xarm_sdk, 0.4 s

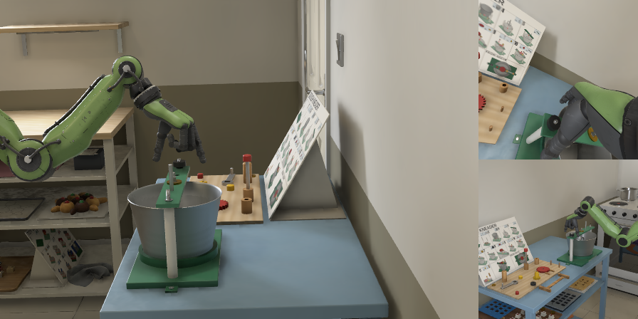R 608 -346 198, 0 0 -100, 80 -60 1, 68, tips 15 -9 124, 16 104 124, 6 44 83, -10 40 66. Base. Camera 241 -1859 571, 31 92 -24, 94 -33 -3
arm.set_servo_cartesian([607.8, -345.9, 197.6, 179.7, 0.0, 53.2])
arm.set_gripper_position(603)
arm.move_thumb(15.1, -9.1, 124.0)
arm.move_index(16.5, 103.9, 124.5)
arm.move_middle(5.6, 44.0, 83.0)
arm.move_ring(-10.1, 40.1, 65.8)
base.move(0.0, 0.0, 0.0)

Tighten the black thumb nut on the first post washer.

arm.set_servo_cartesian([607.9, -345.9, 197.6, 179.7, 0.1, 53.2])
arm.set_gripper_position(587)
arm.move_thumb(15.4, -2.3, 124.2)
arm.move_index(20.0, 103.5, 124.8)
arm.move_middle(6.0, 43.3, 74.4)
arm.move_ring(-10.1, 40.1, 65.5)
base.move(0.1, 0.0, 0.0)
